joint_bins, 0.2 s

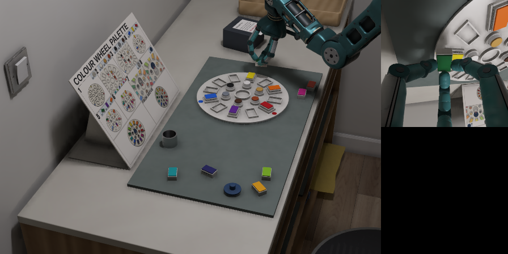R joints 27 28 93 -19 -105 -101, 519 -202 79, 31 25 -92, 27 90 33, 17, tips 0 -21 152, 17 10 152, -8 4 148. Torso joints 715. Base. Camera 104 1583 1121, 28 -76 -58, -94 -33 -3

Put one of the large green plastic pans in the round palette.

115 136 117 117 114 167 3 128 128 128 128 128 128 128 128 128 128 128 128 128
